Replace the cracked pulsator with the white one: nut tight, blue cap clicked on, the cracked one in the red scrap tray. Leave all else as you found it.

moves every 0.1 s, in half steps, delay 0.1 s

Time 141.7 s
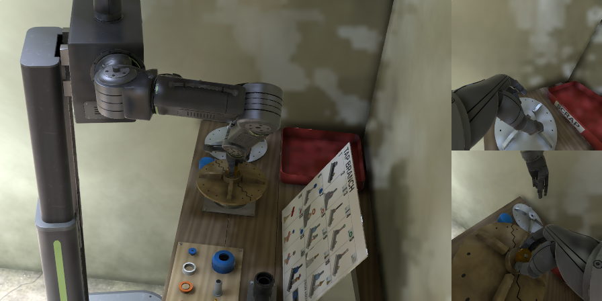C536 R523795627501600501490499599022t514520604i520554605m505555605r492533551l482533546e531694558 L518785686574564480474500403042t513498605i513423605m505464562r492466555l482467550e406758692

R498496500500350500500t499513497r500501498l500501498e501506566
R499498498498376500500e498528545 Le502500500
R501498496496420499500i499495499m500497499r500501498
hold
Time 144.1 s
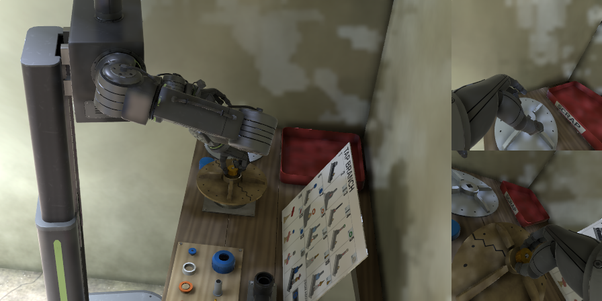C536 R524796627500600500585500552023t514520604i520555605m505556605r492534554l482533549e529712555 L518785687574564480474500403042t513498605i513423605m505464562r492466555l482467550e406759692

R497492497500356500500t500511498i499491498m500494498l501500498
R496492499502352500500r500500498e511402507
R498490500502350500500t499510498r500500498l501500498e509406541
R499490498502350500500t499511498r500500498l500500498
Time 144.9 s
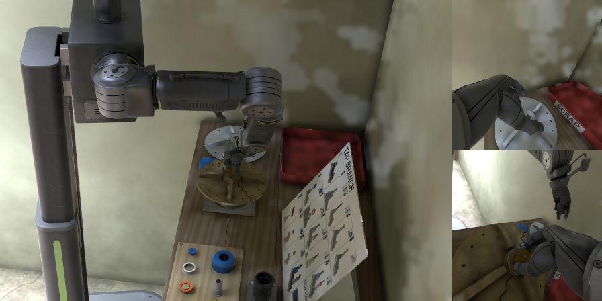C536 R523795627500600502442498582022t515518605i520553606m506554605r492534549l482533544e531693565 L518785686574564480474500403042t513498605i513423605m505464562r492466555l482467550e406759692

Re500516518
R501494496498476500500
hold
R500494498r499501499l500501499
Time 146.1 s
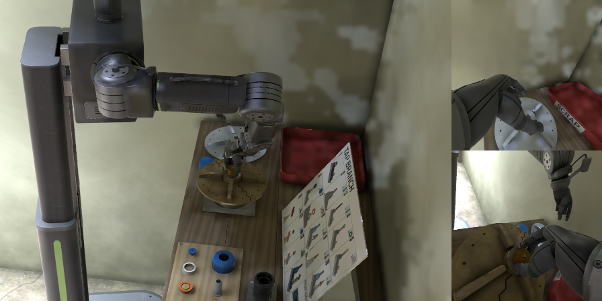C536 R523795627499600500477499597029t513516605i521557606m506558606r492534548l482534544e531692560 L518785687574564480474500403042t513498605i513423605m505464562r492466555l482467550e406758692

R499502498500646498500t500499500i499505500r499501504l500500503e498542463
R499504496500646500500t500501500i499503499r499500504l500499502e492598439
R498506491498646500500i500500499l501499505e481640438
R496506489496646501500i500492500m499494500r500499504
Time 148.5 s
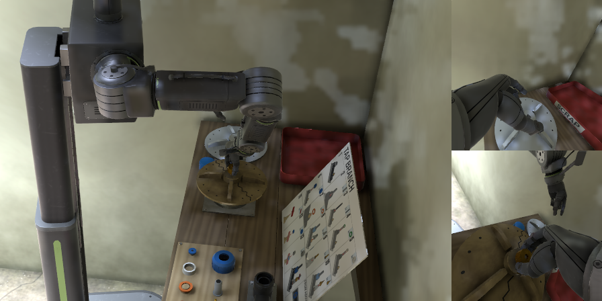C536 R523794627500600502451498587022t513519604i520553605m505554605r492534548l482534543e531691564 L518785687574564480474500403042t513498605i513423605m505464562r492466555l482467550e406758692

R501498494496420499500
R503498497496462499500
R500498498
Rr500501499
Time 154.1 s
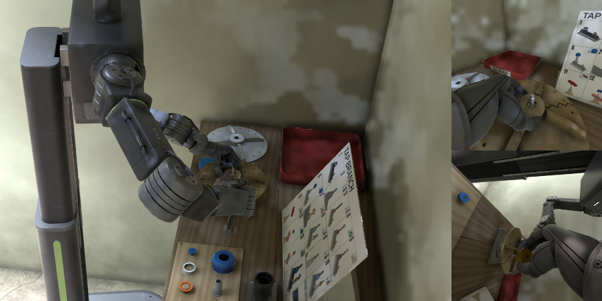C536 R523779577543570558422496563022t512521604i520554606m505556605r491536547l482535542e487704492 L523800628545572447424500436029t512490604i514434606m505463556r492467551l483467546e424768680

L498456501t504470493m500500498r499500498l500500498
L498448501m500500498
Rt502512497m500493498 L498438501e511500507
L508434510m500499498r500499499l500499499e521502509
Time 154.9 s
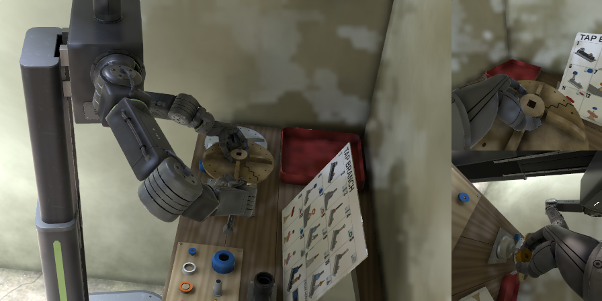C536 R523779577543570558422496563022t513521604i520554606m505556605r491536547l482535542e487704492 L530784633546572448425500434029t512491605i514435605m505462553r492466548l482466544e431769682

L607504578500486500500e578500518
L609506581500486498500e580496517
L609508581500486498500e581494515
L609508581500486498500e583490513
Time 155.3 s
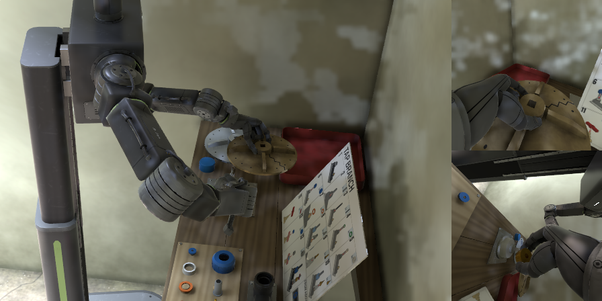C536 R523779577543570557422496563022t513521604i520554606m505556605r491536547l482535542e487704492 L548785645550572451430500428030t514491605i514435605m505462553r492465547l482465543e444769685

L611508581500486500500r499499499
L611508581500486500500
L611508581500486500500
L607514580500486500500
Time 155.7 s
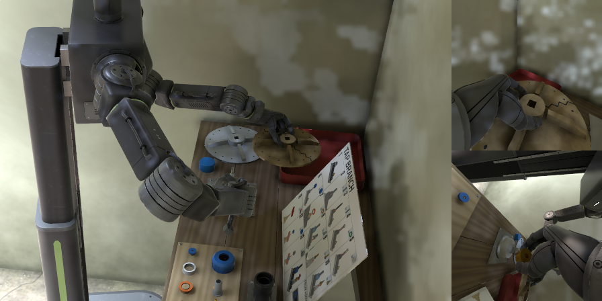C536 R523779577543570557422496563022t513521604i520554606m505556605r491536547l482535542e487704492 L567787658553572455436499423030t514491605i514435605m505462553r491464547l482465543e458766687

L603522577500488498500e584470499
L596540572500490498500e581468498
L586558565
L570566553500496500500
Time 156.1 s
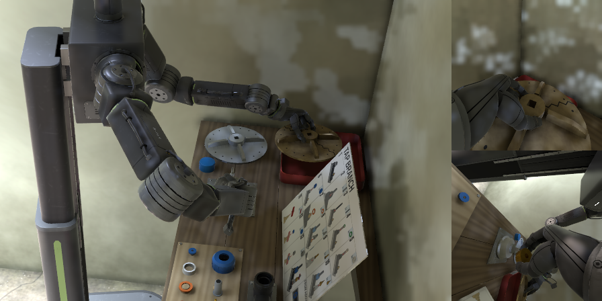C536 R523779577543570557422496563022t513521604i520554606m505556605r491536547l482535542e487704492 L584793670556572458440500420030t514491605i514435605m505462553r491464547l482465543e471762686

L552560541
L533542528
L515524516
hold
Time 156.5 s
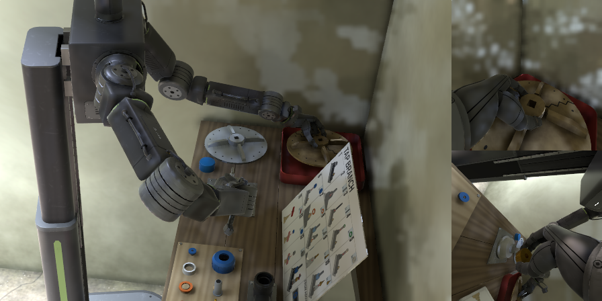C536 R523779577543570557422496563022t513521604i520554606m505556605r491536547l482535542e487704492 L592801675556572458441499419030t514491605i514435605m505462553r491464547l482465543e479758684

hold
hold
hold
L500518502502504500500
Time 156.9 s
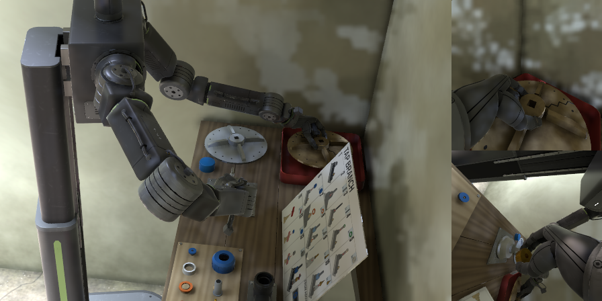C536 R523779577543570557422496563022t513521604i520554606m505556605r491536547l482535542e487704492 L592802676556572459441500419030t514491605i514435605m505462553r491464547l482465543e479758684

L499540504504506501500
L499556504504506501500
L498558501
L498550501
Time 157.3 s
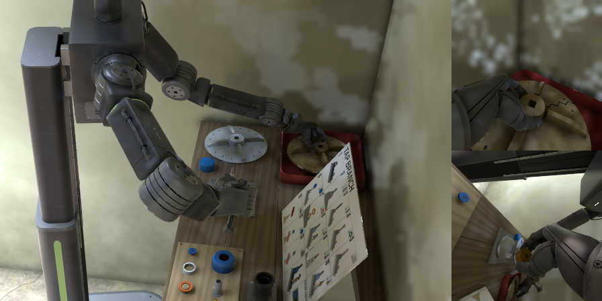C536 R523779577543570557422496563022t513521604i520554606m505556605r491536547l482535542e487704492 L592809676554573458439501421030t515491605i514435605m505462553r491464547l482465543e482757682

L496540499t501476496i501523494
L498524501t500492499i500508499
Lt500501500i501500500
Lt500501500i501499500
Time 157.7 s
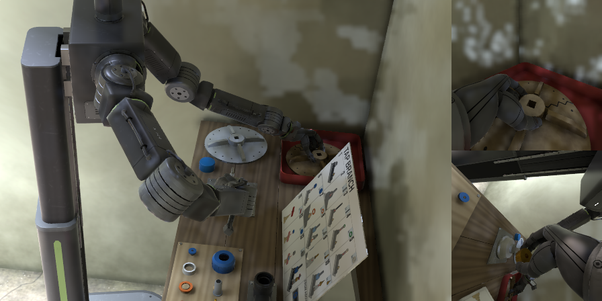C536 R523779577543570558422496563022t513521604i520554606m505556605r491536547l482535542e487704492 L592815676555573458438501421032t515492605i514434605m505462553r491464547l482465543e484756679

Lt500501500i501498500
Lt500501500i500498500
Lt500505500i500494500m500500502r500501501l500501501
Lt499505500i499493500r501503503l500500502
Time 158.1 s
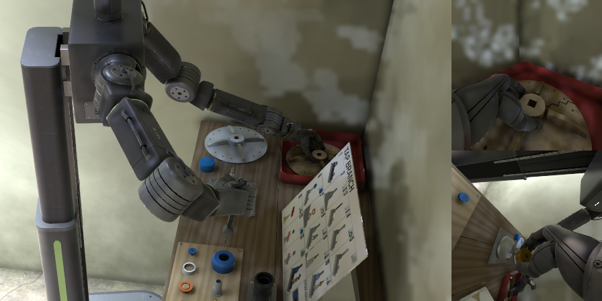C536 R523779577543570557422496563022t513521604i520554606m505556605r491536547l482535542e487704492 L592815676554573458439501421036t515495605i514431605m505462553r491464547l482465543e484756679

Lt499503500i499495500m500501507r500500504l500501503
Lt498500500i499498500r500501503l501502505
Lm500502508r500499504
Lt499498500m500500507r500501504l500500502
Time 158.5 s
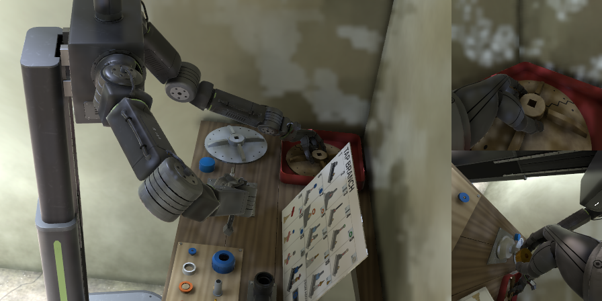C536 R523779577543570558422496563022t513521604i520554606m505556605r491536547l482535542e487704492 L592815676554573459439501421040t513497605i513426605m505464560r491466551l482467548e484756679

Lm500499507l500500501
Lm500498505r500500502l500500501
Lm500498504r500500502
hold
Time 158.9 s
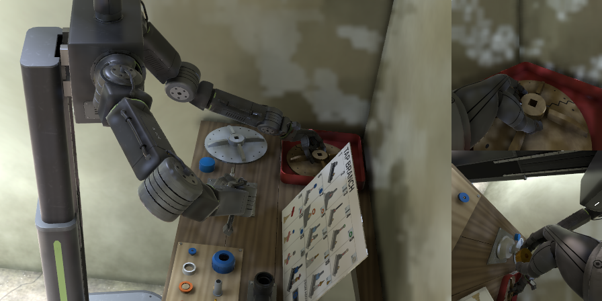C536 R522779577543569558422496563022t513521604i520554606m505556605r491536547l482535542e487704492 L592815676554573459439501421039t513496605i513426605m505463565r492466555l482467549e484756679

Ll501500501
Lm500499502
Lt500501500i500499500
L495486503t500502500i500498500
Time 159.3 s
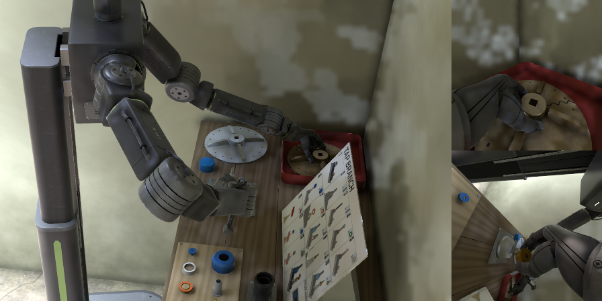C536 R523779577543570558422496563022t513521604i520554606m505556605r491536547l482535542e487704492 L592815676554573459439501421039t513496605i513425605m505463566r492466556l482467550e484756679

L492466506m501500500
L483440510m500501497
L470422516m500501496e452516557
L442426519500498500500e433520560
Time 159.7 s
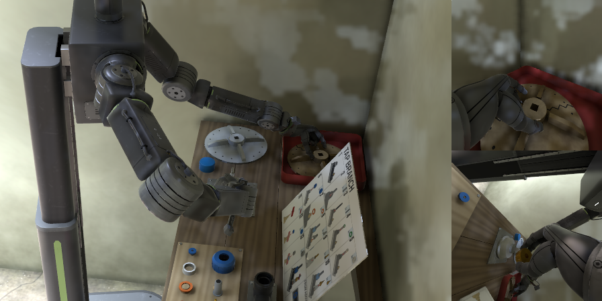C536 R523779577543570558422496563022t513521604i520554606m505556605r491536547l482535542e487704492 L591807677554573459439501421042t513498605i513424605m505463564r492466556l482467550e479759684

L416448524498496500500m500500498e413526558
L393472529498494500500e394528549
L378490531498492500500e383526543
L371496534498492500500e376520539
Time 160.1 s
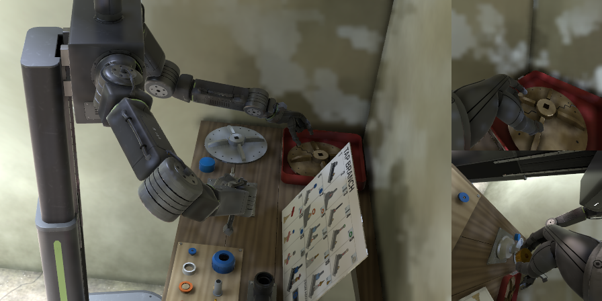C536 R523779577543570558422496563022t513521604i520554606m505556605r491536547l482535542e487704492 L575801681556573460441501419042t513498605i513424605m505463563r492466556l482467550e463763693

L369500533499490498500e375512535
L369502533499490498500
L369502533499492498500
L371502536498492500500
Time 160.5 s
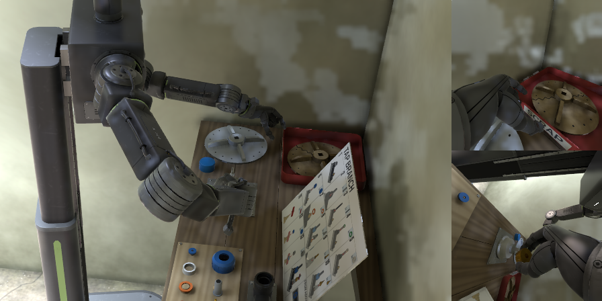C536 R523779577543570558422496563022t513521604i520554606m505556605r491536547l482535542e487704492 L554801687558572463446500416042t513498605i513424605m505463563r492466556l482467550e442764698

L371504536498492500500
L382516532500492500500
L397534528500494500500e406480497
L421548523e430486490
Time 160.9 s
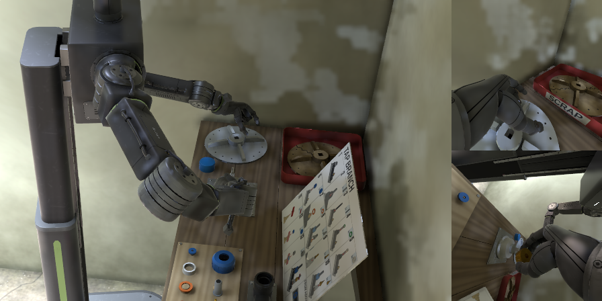C536 R522779577543570558422496563022t513521604i520554606m505556605r491536547l482535542e487704492 L535803692560572465449500414042t513498605i513424605m505463563r492466556l482467550e423761700

L443550518e454492487
L463540510e473498485
L480522506e486500491
Le495500497
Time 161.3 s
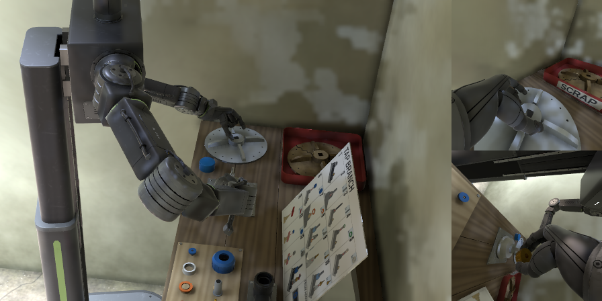C536 R523779577543570557422496563022t513521604i520554606m505556605r491536547l482535542e487704492 L527810694560572465450500414042t513498605i513424605m505463563r492466556l482467550e417760698

hold
hold
L498502500
L498510500
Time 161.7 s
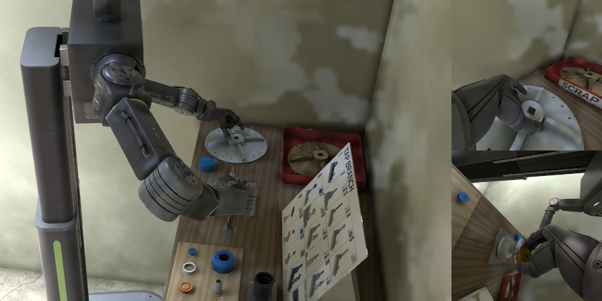C536 R523779577543570557422496563022t513521604i520554606m505556605r491536547l482535542e487704492 L527810694560572465450500414042t513498605i513424605m505463563r492466556l482467550e416760698

L499520498500500498500t500498500i500502500
L499528498t500493500i500508500
L499530498t500489500i500512500
Lt500489500i500511500
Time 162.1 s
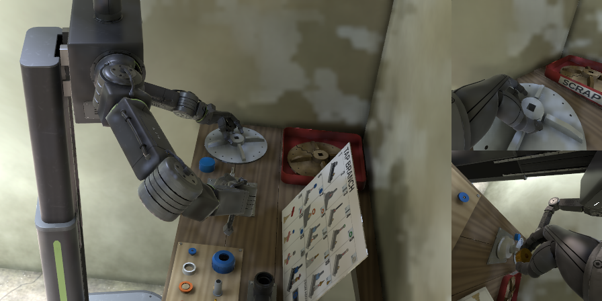C536 R523779577543570557422496563022t513521604i520554606m505556605r491536547l482535542e487704492 L527814694560572465450500414033t513493605i513431606m505463563r492466556l482467550e417762695

L498510500t500501500i500512500
Lt500497500i500506500r500500499
Lt500484498i501517497m500500497r500500498l500500498
Lt501470494i503524493r500500497
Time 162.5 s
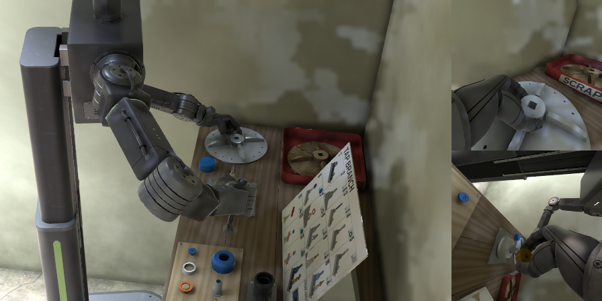C536 R523779577543570557422496563022t513521604i520554606m505556605r491536547l482535542e487704492 L527815694561572465450501414031t514493605i513435606m505463562r492466555l482467550e417762694

Lt501468493i503526492
Lt501466492i503529491m500500497r500500498l500500498
Li503530490r500500498
L498490501m500500497r500500498l501500498
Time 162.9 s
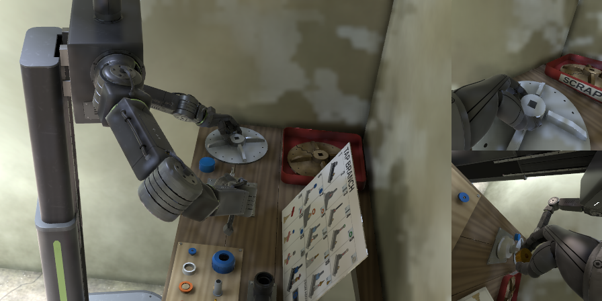C536 R523779577543570557422496563022t513521604i520554606m505556605r491536547l482535542e487704492 L527815694560572465450501414029t514491605i513435605m505463558r492467552l482467547e417762694

L496468499m500500497r500500498l501499498
L497440487e490486524
L497414469m500500498r500500498l500500498e487486522
L495398450t506468492m500500498r500500498l500500498e489490512
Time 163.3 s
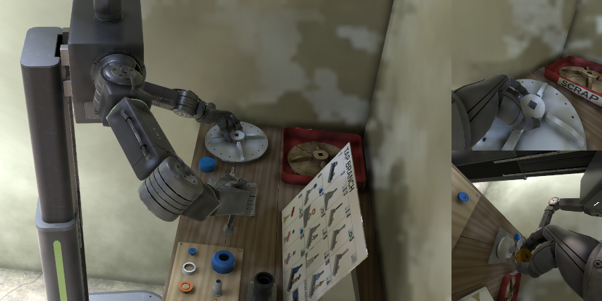C536 R523779577543570557422496563022t513521604i520554606m505556605r491536547l482535542e487704492 L527808692560572465450500413029t510490604i516435606m505463555r492467550l483466545e416761697

L493392435e492496500
L491396422498502500500e498504489
L492408410498508500500t507468492m500499499r500499499l500499499e506510483
L494426400498514500500e512514476
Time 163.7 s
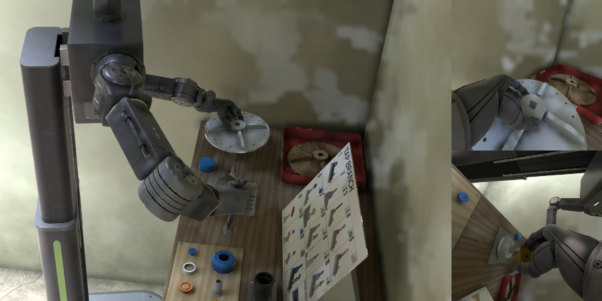C536 R523779577543570557422496563022t513521604i520554606m505556605r491536547l482535542e487704492 L526791680560572465449500414029t511490605i516435606m505463553r492466548l482466543e415761696

L493448388499520498500e515518469
L491468379500524498500e516518465
L491482371500528498500r500499499e517520461
L492490367500530498500e522520460
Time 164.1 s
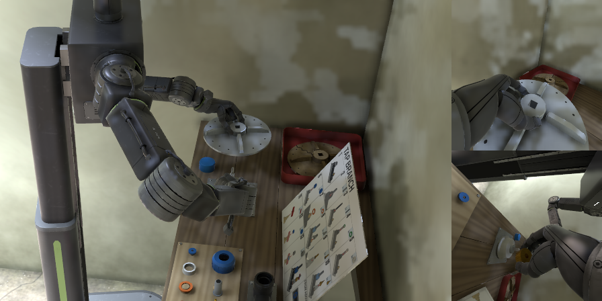C536 R523779577543570557422496563022t513521604i520554606m505556605r491536547l482535542e487704492 L525784660555572458439501421029t513491605i516435606m505462553r492466548l482465543e417764690

L490494364498532500500e524520458
L491496371498530500500e524520456
L492498385498526500500t506468492r499499500e522516458
L493502404498520500500e520514459
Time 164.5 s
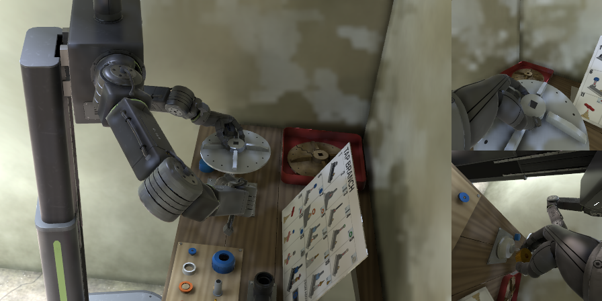C536 R523779577543570557422496563022t513521604i520554606m505556605r491536547l482535542e487704492 L524784639548572450427501431030t513491605i516435606m505462553r492465547l482465543e421767682

L493508424e511510461
L494510447
hold
hold
